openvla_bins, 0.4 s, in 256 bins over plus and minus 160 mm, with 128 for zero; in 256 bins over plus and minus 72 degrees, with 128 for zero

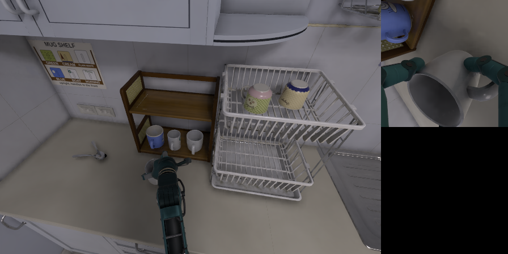R -129 179 732, -33 20 92, -13 96 -25, 77, tips 0 -39 150, 33 19 152, -55 32 152. Base. Head -1 41. Camera 725, 0 -75 -66

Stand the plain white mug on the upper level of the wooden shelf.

137 104 116 127 135 132 107 128 128 128 127 130 128 128 129 128 128 128 128 128 128
